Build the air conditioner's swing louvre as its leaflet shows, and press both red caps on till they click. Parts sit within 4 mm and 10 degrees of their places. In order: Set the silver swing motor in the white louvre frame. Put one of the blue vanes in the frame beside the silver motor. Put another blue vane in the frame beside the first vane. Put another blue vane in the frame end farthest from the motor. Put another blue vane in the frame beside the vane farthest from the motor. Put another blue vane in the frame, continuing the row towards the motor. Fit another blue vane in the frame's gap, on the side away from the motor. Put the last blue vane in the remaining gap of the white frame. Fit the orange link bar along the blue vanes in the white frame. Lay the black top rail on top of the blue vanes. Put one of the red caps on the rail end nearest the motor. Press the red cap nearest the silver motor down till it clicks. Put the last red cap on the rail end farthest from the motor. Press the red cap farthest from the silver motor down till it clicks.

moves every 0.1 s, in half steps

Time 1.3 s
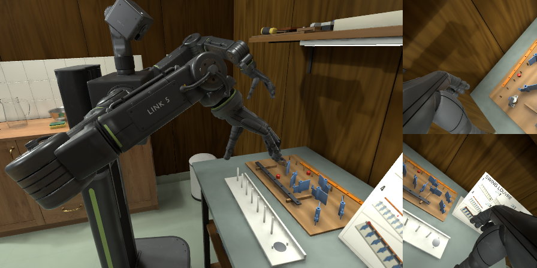C521 R523559361500600500600500505081t513490603i518589604m503590605r489590602l476588586e439546329 L559555483500600500400500495080t513510603i518411604m503410605r489410602l476412586e492504544

R496498502 L496498502
hold
Ri501500500r500491501l500498501
R499498503m501500500r500464495l502480506
Ri502500500m502500500r502447473l505455497 L499500503
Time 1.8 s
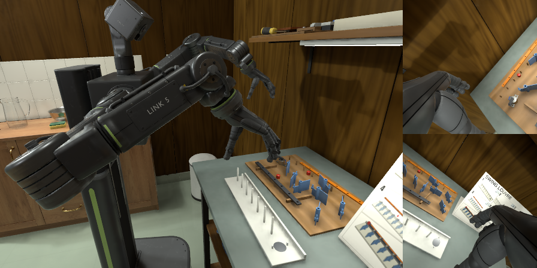C521 R523559361500600500600500505081t513490603i519589604m504590605r489564601l478575591e439546329 L559555483500600500400500495080t513510603i518411604m503410605r489410602l476412586e492504544

Rr502458456l506449473
Rl503469461
Rl502491469
R496498502l500500489
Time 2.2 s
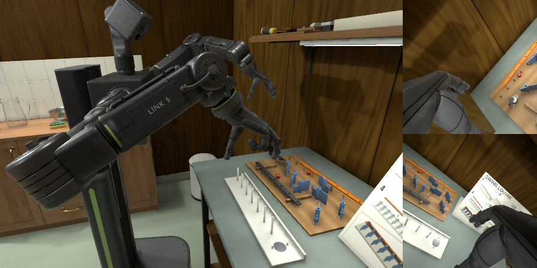C521 R523559361500600500600500505081t513489603i520589604m505590605r491533559l482533553e439546329 L559555483500600500400500495080t513510603i518411604m503410605r489410602l476412586e492504544

Ri500499500r500500496l501500496
R509502496t500506501i500491501m500494500 L495488503498504496500
R527508487t500511501i500486501m500488500 L489472505494508492500
R557518475500502500500t500512501i500487500m500488500l500500499 L480446510489516486500
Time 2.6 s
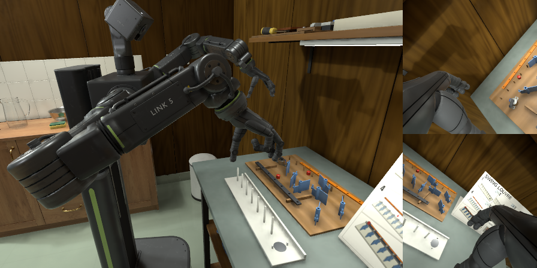C521 R526560360500600500600500505069t513498604i520577605m505581605r491533556l482533551e440546329 L559553483502600498400502498080t513510603i518411604m503410605r489410602l476412586e491504545

R586528461t500512500i500488500m500488500 L468424516483522479500
R610536452499504498500t500512500i500488500m500488500 L453408527479528475500
R626542444499506498500t500513500i500488500m500488500e580458510 L437402539474532473500e421516598
R634546438t500512500i500489500m500488500e589442519 L416412556472532478500e405528608
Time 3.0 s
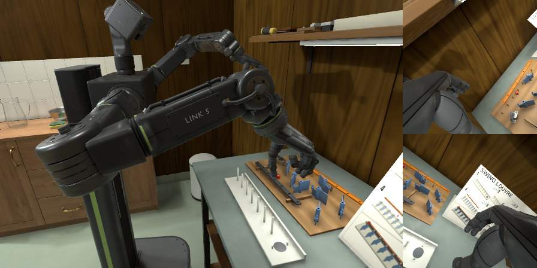C521 R542566353499600501600501503043t513510605i520564605m505568605r491533556l482533550e450542330 L553540486514598487402515510080t513510603i518411604m503410605r489410602l476412586e482505558

R638544431496506497500t500511500i500495500m500490500e596426529 L397428572473530484500
R637544430496508497500t500503500i500497500m500495500e612420544 L382452583477526493500
R638546431t500503500m500497500e627428561 L372474590482522500500
R637554443497508495500t500504499i500496499m500497499r500500499e640444579 L370494594487518506500
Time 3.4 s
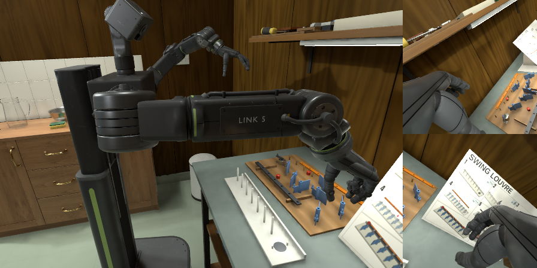C521 R568575341497600502600503500027t513519605i520558605m505559605r491533556l482533550e468529336 L532530500517594470406525523080t513510603i518411604m503410605r489410602l476412586e463514576

R633566463497508495500t501515496i499492498m500492497r500500498l500500498e647476593 L368506595489516510500
R602574509495508494500t500503500i500499500m500498500r500500499l500501500e615492582 L367510597492514511500
R554580561495508494500t500497501i500503501m500502501l500500501e570488557 L366512595492514511500
R501578604r500500501e525464534 L364512596492514511500
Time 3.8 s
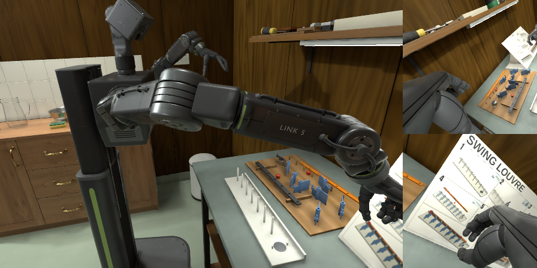C521 R583588343499600500600501496020t513524604i520556605m505556605r491533555l482533550e488525349 L511532516511593464407522529080t513510603i518411604m503410605r489410602l476412586e443531587

R461572626e508442530 L363512595493514512500
R443560621e506434535 L375512587494512512500
R444548605e510442540 L396512574494512512500e416572492
R452540585e513456536 L413510564495510509500e404534486
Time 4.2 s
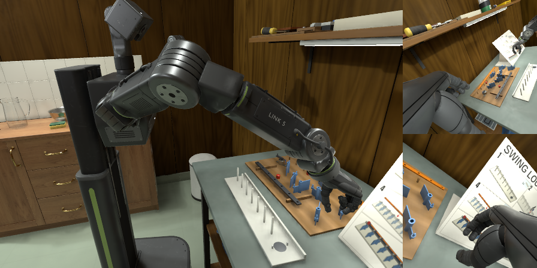C521 R575598362501600499600499496023t513521604i520557605m505557605r491533556l482533551e489515355 L491534530504591459408519534080t513510603i518411604m503410605r489410602l476412586e427549588

R456536579503502501500e510474526 L418508560495510509500e380502476
R454536580e505496506 L404508568495510509500e343472456
R452536581e500514491 L391508579498510510500e316432427
R460530570e500522487 L399504591511508508500e322382406
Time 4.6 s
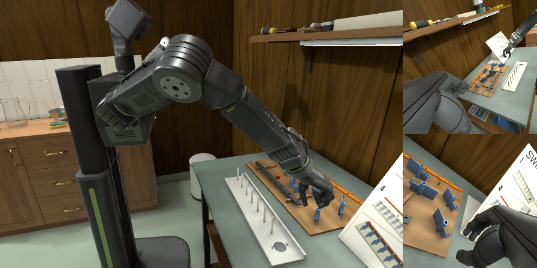C521 R569604374500600500600500495023t513521604i520557605m505557605r491533556l482533551e490513357 L478535540499590456409517538080t513510603i518411604m503410605r489410602l476412586e402548581

R471522554 L427498588528506507500e366346402
R483514533 L492492562544502503500e446352439
L552488530553496499500e510370475
L587488505552494497500e548400503
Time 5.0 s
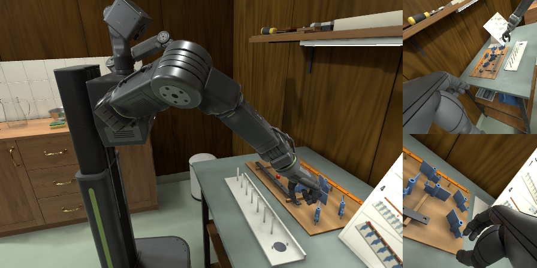C521 R565607381500600500600500495024t513521604i520557605m505557605r491533556l482533551e490516356 L475535552497598479409506541080t513510603i518411604m503410605r489410602l476412586e387525570

L590490492544492494500e559422512
L573492489535494494500e553444512
L551492491524496495500e539460508
L528494493513498496500e524478504
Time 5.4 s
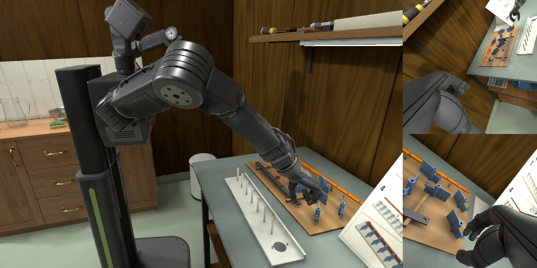C521 R566607382500600500600500495024t513521604i520557605m505557605r491533556l482533551e490516356 L486534552498600497408499539080t513510603i518411604m503410605r489410602l476412586e396514571

hold
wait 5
R497498499
hold
hold
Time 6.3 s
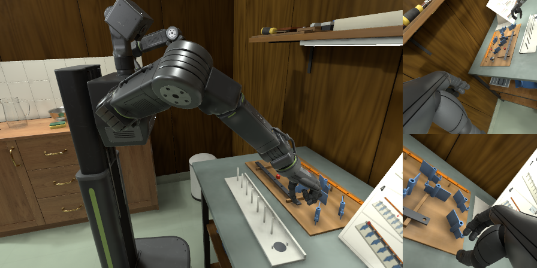C521 R565607381500600500600500495024t513521604i520557605m505557605r491533556l482533551e490516356 L488533551500600500408500538080t513510603i518411604m503410605r489410602l476412586e398512571

R497494499e500496500 L496494500e500494500
R497482499e502482499 L497480499e500482500
R497464499e503466501 L497462499e500464500
R497450499e501452502 L497450499e500452500
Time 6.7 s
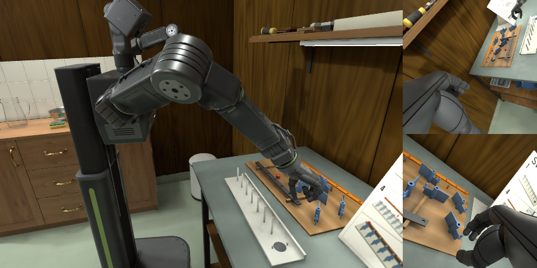C521 R565603381500600500600500495024t513521604i520557605m505557605r491533556l482533551e490513356 L488529551500600500408500538080t513510603i518411604m503410605r489410602l476412586e398510571

R498446501e501448502 L497446499e500448500
R498454501e503454501 L497454499e500452500
R498470501e503472501 L497472499e500468500
Le500484500
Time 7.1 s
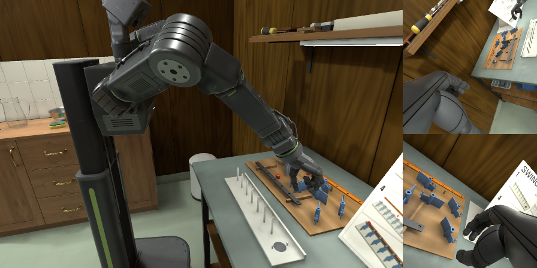C521 R565596382500600500600500495024t513521604i520557605m505557605r491533556l482533551e490505356 L488523551500600500408500538080t513510603i518411604m503410605r489410602l476412586e398502571

R497496499 L497496499
hold
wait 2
B500500503
B500500512
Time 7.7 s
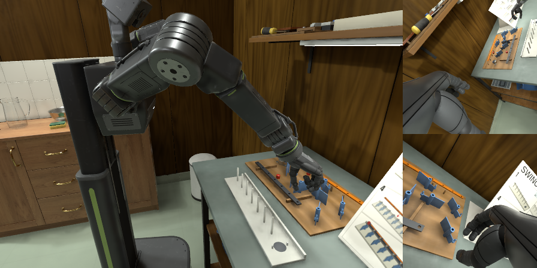C521 R565596382500600500600500495024t513521604i520557605m505557605r491533556l482533551e490505356 L488522551500600500408500538080t513510603i518411604m503410605r489410602l476412586e397502571

B499500525
B499500539
B499500551
B499500561
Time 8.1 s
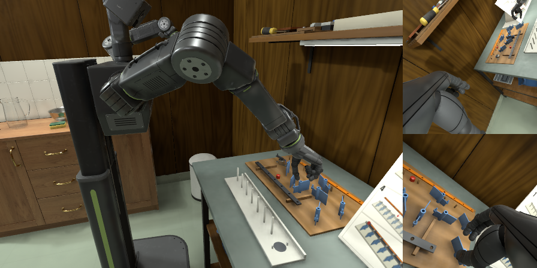C521 R572596398500600500600500506024t513521604i520557605m505557605r491533556l482533551e500505364 L477522558500600500404500528080t513510603i518411604m503410605r489410602l476412586e385502568

B498500569
B498500573
B498500575
B498500573
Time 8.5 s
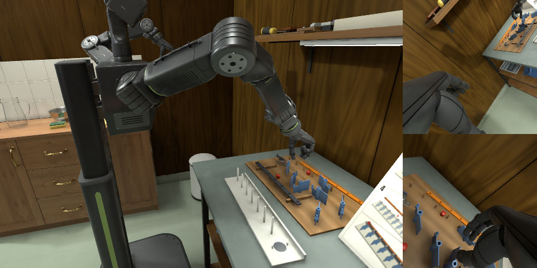C521 R581596432500600500596500527024t513521604i520557605m505557605r491533556l482533551e518505383 L454522568500600499400500507080t513510603i518411604m503410605r489410602l476412586e361502558

B498500569
B499500562
B499500553
B499500541
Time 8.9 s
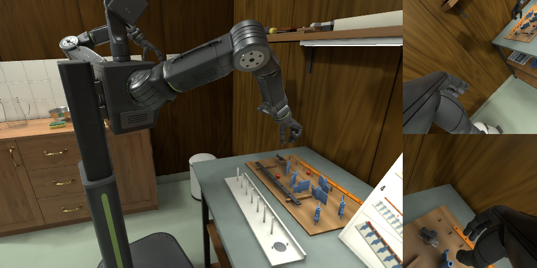C521 R582596462500600500590500544024t513521604i520557605m505557605r491533556l482533551e529505403 L432523573500600499401500488080t513510603i518411604m503410605r489410602l476412586e343502546

B499500527
B500500512
hold
hold
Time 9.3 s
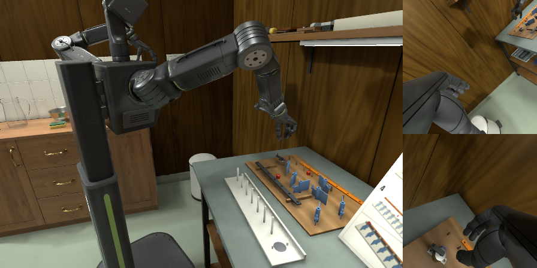C521 R582596470500600500587500549024t513521604i520557605m505557605r491533556l482533551e532505408 L426522573500600499401500484080t513510603i518411604m503410605r489410602l476412586e339502542

hold
hold
hold
R508490485498500496500
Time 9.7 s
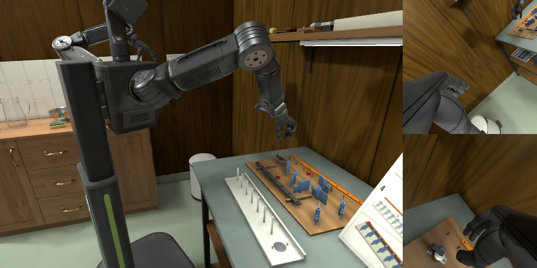C521 R582596470500600500587500548024t513521604i520557605m505557605r491533556l482533551e532505408 L426522573500600499401500484080t513510603i518411604m503410605r489410602l476412586e339502542

R520480468497498493500
R534466441496498487500
R541456420498500481500
R531452398509504473500
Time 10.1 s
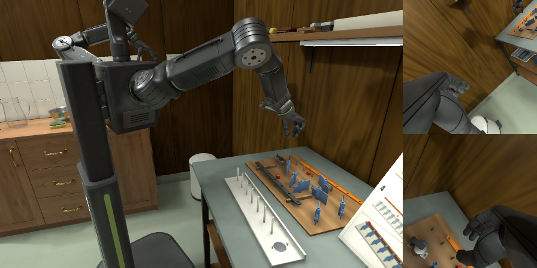C521 R588590460508600499587493549024t513521604i520557605m505557605r491533556l482533551e529503402 L426523573500600499401500484080t513510603i518411604m503410605r489410602l476412586e339502542

R514454391523506469500
R491468407532508469500
R473482431535508472500
R461494456537506476500e410700368
